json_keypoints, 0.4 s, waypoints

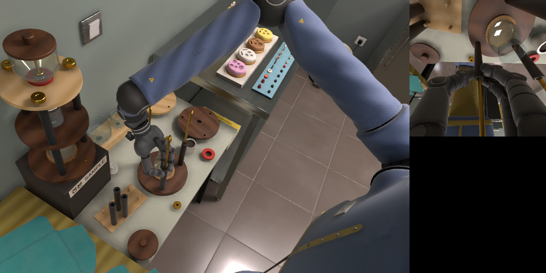R 652 64 901, -45 -15 -88, 20 -98 6, 9, tips 0 -17 176, 15 15 178, -15 15 179. Camera 298 517 1816, 29 -56 -77, -75 -64 18
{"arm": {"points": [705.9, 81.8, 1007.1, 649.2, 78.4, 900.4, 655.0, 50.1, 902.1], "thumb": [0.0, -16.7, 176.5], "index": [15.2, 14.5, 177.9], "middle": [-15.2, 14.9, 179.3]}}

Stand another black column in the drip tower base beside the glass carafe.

{"arm": {"points": [706.3, 81.8, 1005.8, 648.9, 81.2, 899.0, 655.8, 47.7, 901.0], "thumb": [0.0, -20.0, 176.8], "index": [15.2, 17.8, 178.1], "middle": [-15.2, 18.1, 179.4]}}
